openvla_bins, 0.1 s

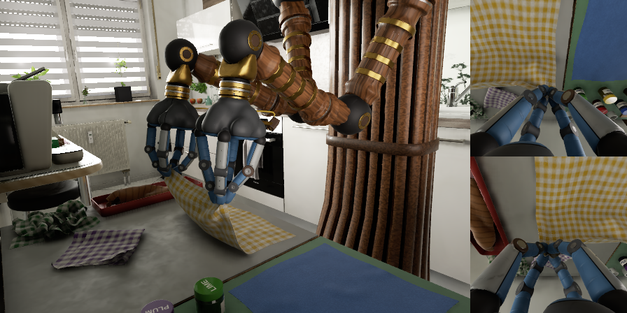R -164 36 803, -12 99 9, -15 8 -99, 7, tips 0 -13 176, 10 -2 174, -2 13 174, -12 1 174. L -23 70 615, -12 99 9, 98 13 -13, 0, tips 0 7 181, 12 0 183, -1 -11 184, -11 -1 181. Base. Camera 1100, -5 -97 -22

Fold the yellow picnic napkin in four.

132 130 132 127 126 126 0 128 128 128 128 128 128 128 128 128 128 128 128 132 130 130 128 128 128 0 128 128 128 128 128 128 128 128 128 128 128 128 128 128 128
